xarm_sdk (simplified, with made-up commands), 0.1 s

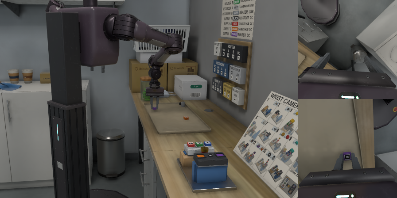R 482 -44 787, 0 0 -100, -68 73 0, 23. L 411 423 974, 0 0 -100, 0 100 0, 110. Base. Camera -879 -1234 1284, 72 65 -24, 67 -74 0
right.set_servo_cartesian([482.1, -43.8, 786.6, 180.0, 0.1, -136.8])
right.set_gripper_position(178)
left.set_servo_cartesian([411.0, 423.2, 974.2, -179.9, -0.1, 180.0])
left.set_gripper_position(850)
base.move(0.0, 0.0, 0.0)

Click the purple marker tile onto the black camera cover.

right.set_servo_cartesian([464.7, -69.0, 813.2, 180.0, 0.0, -137.6])
right.set_gripper_position(2)
left.set_servo_cartesian([410.7, 422.8, 974.5, -179.9, -0.1, 180.0])
